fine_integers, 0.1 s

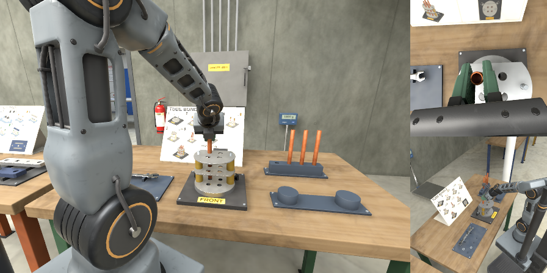R 486 52 208, 62 32 -72, 46 -89 0, 15. Base. Camera -77 -261 392, 83 49 -28, 50 -86 -1
48626,5227,20802,-26804,-6577,-10896,1518,0,0,0

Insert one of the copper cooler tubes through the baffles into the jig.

48591,5200,19366,-26805,-6581,-10886,26,0,0,2
